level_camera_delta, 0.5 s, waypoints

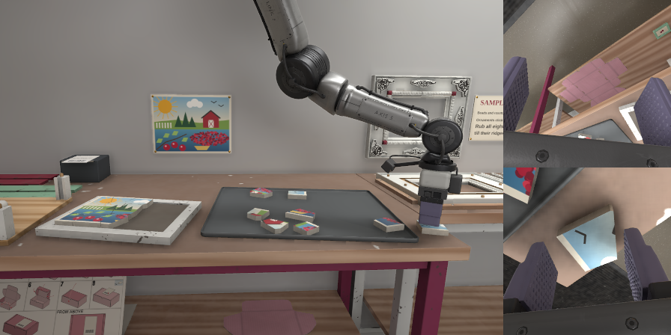R 393 253 698, 0 100 0, 53 0 85, 60. L -257 16 270, 0 100 0, -70 0 71, 94. Base. Camera 292, 0 21 98, 100 -1 0

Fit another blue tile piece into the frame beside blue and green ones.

R499516501500500500500 L500500500 B500500500
